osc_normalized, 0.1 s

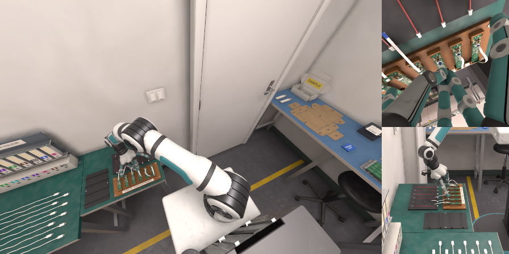R 475 345 868, -45 -20 -87, -84 -25 49, 0, tips 0 -6 148, 98 -32 140, 6 3 150, -5 3 150, -98 -32 141. Base. Camera 13 159 1731, 58 -26 -77, -40 -92 0

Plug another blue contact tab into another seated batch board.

[-0.002, 0.000, 0.000, 0.000, 0.000, 0.000, 1.00, 0.000, 0.000, 0.000, 0.000, 0.000, 0.000, 0.000, 0.000, 0.000, 0.000, 0.000, 0.000, 0.000, 0.000, 0.000, 0.000, 0.000, 0.000]
